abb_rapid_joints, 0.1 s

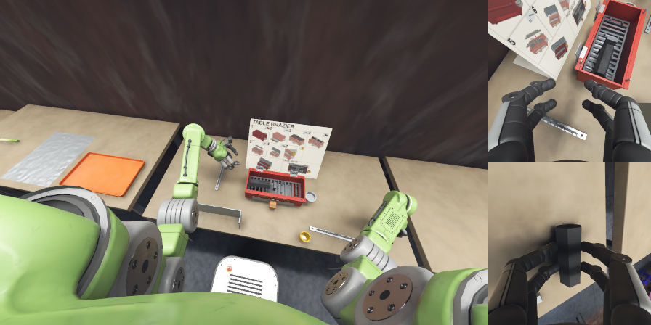R joints 41 8 36 42 3 -87 90, 410 -611 12, -9 -41 -91, -18 -89 42, 30, tips 19 -23 146, 18 23 146, -18 23 146, -18 -23 146. L joints 12 -8 66 43 73 -114 52, 572 151 159, 22 -54 -81, -93 -37 0, 43, tips 19 30 146, 18 -30 146, -18 -29 146, -18 30 146. Torso joints 799. Base. Camera 105 12 816, 57 11 -81, 18 -98 0
T_ROB_R: MoveAbsJ [41.4,7.8,35.7,41.9,3.1,-87.5,89.9], vmax, fine, tool0;
T_ROB_R: g_MoveTo 30.3;
T_ROB_R: Set_thumb [18.5,-23.4,145.7];
T_ROB_R: Set_index [18.4,22.8,145.7];
T_ROB_R: Set_middle [-18.4,23.0,145.6];
T_ROB_R: Set_ring [-18.4,-23.3,145.9];
T_ROB_L: MoveAbsJ [11.7,-7.9,65.9,43.2,72.9,-114.2,52.2], vmax, fine, tool0;
T_ROB_L: g_MoveTo 43.4;
T_ROB_L: Set_thumb [18.8,29.8,146.4];
T_ROB_L: Set_index [18.4,-29.6,146.0];
T_ROB_L: Set_middle [-18.4,-29.3,146.2];
T_ROB_L: Set_ring [-18.4,29.5,146.1];
Set_torso [799.4];
Set_base [0.0,0.0,0.0];

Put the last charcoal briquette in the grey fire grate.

T_ROB_R: MoveAbsJ [41.4,5.4,39.3,44.3,5.2,-91.3,89.1], vmax, fine, tool0;
T_ROB_R: g_MoveTo 15.3;
T_ROB_R: Set_thumb [18.7,-6.9,139.4];
T_ROB_R: Set_index [18.4,-2.0,135.5];
T_ROB_R: Set_middle [-18.4,-1.7,135.7];
T_ROB_R: Set_ring [-18.4,1.9,136.0];
T_ROB_L: MoveAbsJ [11.8,-7.9,65.9,43.2,72.9,-114.2,52.1], vmax, fine, tool0;
T_ROB_L: g_MoveTo 43.1;
T_ROB_L: Set_thumb [18.8,29.3,146.3];
T_ROB_L: Set_index [18.4,-29.8,146.0];
T_ROB_L: Set_middle [-18.4,-29.5,146.2];
T_ROB_L: Set_ring [-18.4,28.9,146.0];
Set_base [0.0,0.2,0.0];
